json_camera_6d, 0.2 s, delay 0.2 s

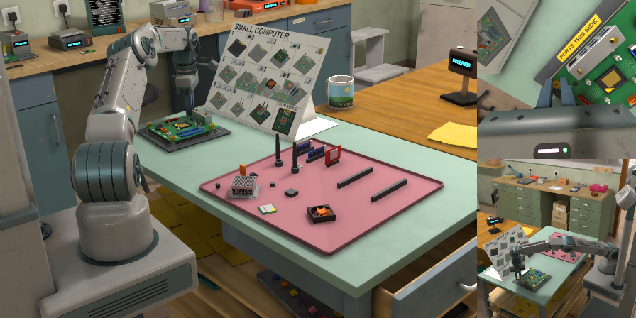R -150 -152 1787, 6 91 41, -13 42 -90, 13. Base. Camera 626, -6 -91 -41
{"arm": {"position": [-0.150, -0.152, 1.787], "rotation": [0.990, 0.000, -0.141, -0.128, 0.416, -0.900], "gripper": 0.013}, "base": [0.000, 0.000, 0.000]}

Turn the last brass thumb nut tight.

{"arm": {"position": [-0.150, -0.160, 1.783], "rotation": [0.989, 0.004, -0.148, -0.136, 0.416, -0.899], "gripper": 0.028}, "base": [0.000, 0.000, 0.000]}
